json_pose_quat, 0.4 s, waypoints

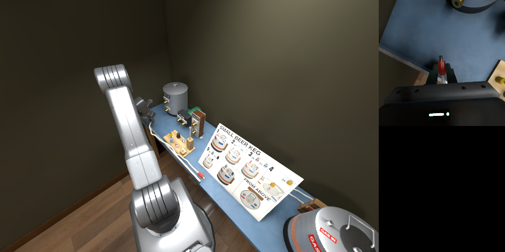R 703 -136 827, 23 -24 -94, -71 -70 0, 19. Base. Camera -96 -39 1528, 61 -34 -72, -48 -88 0
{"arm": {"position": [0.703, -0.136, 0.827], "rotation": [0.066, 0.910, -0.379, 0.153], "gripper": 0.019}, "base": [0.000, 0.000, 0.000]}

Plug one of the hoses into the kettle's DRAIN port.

{"arm": {"position": [0.739, -0.161, 0.824], "rotation": [0.105, 0.836, -0.511, 0.170], "gripper": 0.000}}
